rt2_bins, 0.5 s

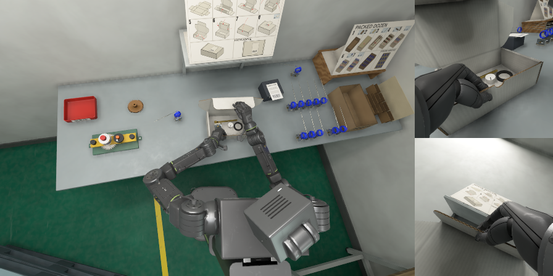R 586 -5 240, 78 52 -33, 36 6 93, 1, tips 12 30 105, 18 43 106, 1 44 104, -12 44 104, -24 42 93. L 476 19 63, 7 -56 -83, -99 6 -13, 0, tips 14 -33 104, 18 -43 106, 7 -42 105, -10 -39 102, -24 -40 92. Base. Camera 139 229 1133, 29 -9 -95, -2 -100 9

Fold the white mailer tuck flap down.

0 120 127 105 128 128 128 154 128 113 127 128 139 127 129 145 128 129 146 127 130 149 126 128 128 128 128 128 128 255 128 128 128 128 128 128 128 128 128 128 128 128 128 128 128 128 128 128
